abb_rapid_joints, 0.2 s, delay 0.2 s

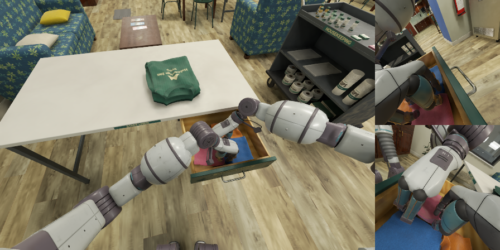R joints 73 51 -77 97 101 -59 -70, 570 -165 716, -7 1 -100, -20 98 2, 15, tips 21 41 153, 30 76 155, 6 77 155. L joints 44 14 -54 107 41 -71 -19, 480 -185 721, -5 -4 -100, -21 98 -3, 14, tips 21 -41 154, 30 -74 155, 6 -75 154. Torso joints 475. Base. Head 0 55. Camera 191 0 1425, 57 0 -82, 0 -100 0
T_ROB_R: MoveAbsJ [72.8,50.8,-76.8,96.5,100.9,-58.8,-69.5], vmax, fine, tool0;
T_ROB_R: g_MoveTo 15.2;
T_ROB_R: Set_thumb [21.5,40.7,153.2];
T_ROB_R: Set_index [29.7,76.0,154.9];
T_ROB_R: Set_middle [5.7,76.5,154.6];
T_ROB_L: MoveAbsJ [44.2,14.4,-53.8,106.6,41.1,-70.5,-18.8], vmax, fine, tool0;
T_ROB_L: g_MoveTo 13.7;
T_ROB_L: Set_thumb [21.0,-40.7,153.5];
T_ROB_L: Set_index [30.0,-74.2,155.1];
T_ROB_L: Set_middle [5.5,-75.3,154.3];
Set_torso [474.5];
Set_base [0.0,0.0,0.0];
Set_head [0.0,55.0];

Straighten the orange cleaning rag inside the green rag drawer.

T_ROB_R: MoveAbsJ [72.8,50.8,-76.9,96.4,100.8,-59.2,-69.8], vmax, fine, tool0;
T_ROB_R: g_MoveTo 16.5;
T_ROB_R: Set_thumb [21.5,39.9,153.4];
T_ROB_R: Set_index [29.6,77.1,154.4];
T_ROB_R: Set_middle [5.8,76.1,154.5];
T_ROB_L: MoveAbsJ [44.3,14.1,-53.9,106.4,40.9,-70.5,-18.7], vmax, fine, tool0;
T_ROB_L: g_MoveTo 16.7;
T_ROB_L: Set_thumb [21.0,-39.2,153.7];
T_ROB_L: Set_index [29.8,-76.0,154.3];
T_ROB_L: Set_middle [5.5,-76.1,154.4];
Set_base [0.1,0.2,0.0];
Set_head [0.0,54.9];
